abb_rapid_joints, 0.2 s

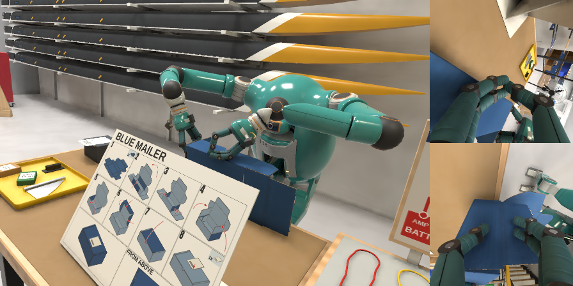R joints 103 72 -76 100 -62 72 32, 490 -150 116, -15 40 -90, -97 -25 5, 41, tips 0 -30 146, 12 28 146, -12 28 146. L joints 96 60 -61 110 -111 51 33, 581 12 173, 47 -57 -67, 51 -45 73, 0, tips 0 12 143, 12 4 142, -12 5 141. Torso joints 400. Base. Camera 1250 510 465, -77 -57 -29, -62 78 10
T_ROB_R: MoveAbsJ [103.5,72.3,-76.0,99.8,-61.8,72.1,32.3], vmax, fine, tool0;
T_ROB_R: g_MoveTo 40.9;
T_ROB_R: Set_thumb [0.0,-29.7,145.8];
T_ROB_R: Set_index [11.5,28.4,146.2];
T_ROB_R: Set_middle [-11.5,28.2,146.1];
T_ROB_L: MoveAbsJ [96.2,60.2,-61.3,110.5,-110.9,51.1,33.2], vmax, fine, tool0;
T_ROB_L: g_MoveTo 0.0;
T_ROB_L: Set_thumb [0.0,11.8,143.3];
T_ROB_L: Set_index [11.5,4.0,142.3];
T_ROB_L: Set_middle [-11.5,5.3,140.8];
Set_torso [400.1];
Set_base [0.0,0.0,0.0];

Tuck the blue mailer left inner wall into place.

T_ROB_R: MoveAbsJ [102.6,75.4,-76.3,105.8,-64.1,63.9,46.2], vmax, fine, tool0;
T_ROB_R: g_MoveTo 52.4;
T_ROB_R: Set_thumb [0.0,-37.7,145.9];
T_ROB_R: Set_index [11.5,31.8,146.2];
T_ROB_R: Set_middle [-11.5,32.5,146.1];
T_ROB_L: MoveAbsJ [94.4,59.5,-62.2,110.5,-113.4,49.9,34.5], vmax, fine, tool0;
T_ROB_L: g_MoveTo 2.7;
T_ROB_L: Set_thumb [0.0,11.4,143.2];
T_ROB_L: Set_index [11.5,-7.4,146.4];
T_ROB_L: Set_middle [-11.5,-8.5,145.9];
Set_torso [399.2];
